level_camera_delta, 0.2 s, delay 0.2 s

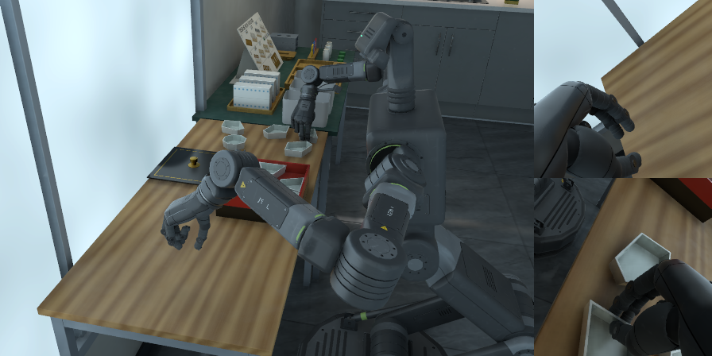R 166 774 1712, 4 99 12, -35 12 -93, 0, tips 15 39 124, 24 53 125, 6 53 125, -10 41 63, -21 40 57. L -147 630 849, 0 100 0, 98 0 -21, 23, tips 16 -28 125, 24 -66 125, 6 -66 125, -10 -41 66, -21 -39 59. Base. Camera 797, 1 49 87, 100 -2 0

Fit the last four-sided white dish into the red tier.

R498473493500503500500t501513496i498494498m500495497r500500495l501500497 L500500500500500500499t500500500i500500500m500501500r500500500l499500499 B500500500
